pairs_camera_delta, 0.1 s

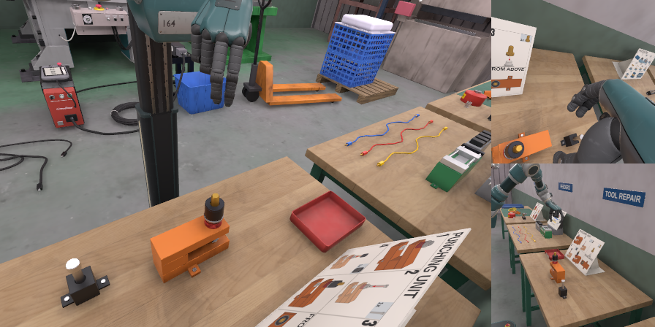R -29 -122 417, -16 78 61, -11 60 -79, 56, tips 15 12 124, 24 82 125, 6 83 125, -10 40 66, -21 39 60. Base. Camera 593, 14 -78 -61

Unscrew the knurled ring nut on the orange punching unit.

position x=-3 y=+17 z=+13 grip=+1 thumb thumb_x=+0 thumb_y=-1 thumb_z=+0 middle middle_x=+0 middle_y=-1 middle_z=+1 ring ring_x=+0 ring_y=+0 ring_z=+0 little little_x=+0 little_y=+0 little_z=+0
